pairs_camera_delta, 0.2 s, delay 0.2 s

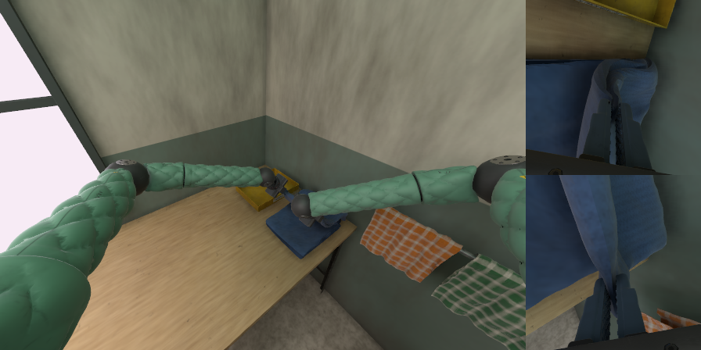R 255 193 858, 52 37 77, 59 -81 -1, 8. L 117 89 1002, 51 38 77, 60 -80 0, 7. Base. Head 8 35. Camera 823, 0 -81 -58

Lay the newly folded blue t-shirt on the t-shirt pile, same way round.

R: position x=-28 y=+35 z=-2 rotation rx=+0.5 ry=+0.3 rz=-0.4 grip=-2 | L: position x=-28 y=+34 z=-2 rotation rx=+0.3 ry=+0.4 rz=-0.7 grip=-3 | base forward=+0 left=+0 turn_left=+0.0
